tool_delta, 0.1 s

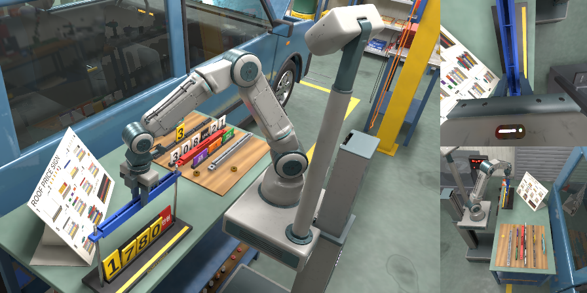R -169 814 875, 0 100 0, 84 0 -55, 24. Base. Camera 1905, 5 56 82, 100 -9 0

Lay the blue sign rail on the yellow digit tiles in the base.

R500500544500500500476 B500500500
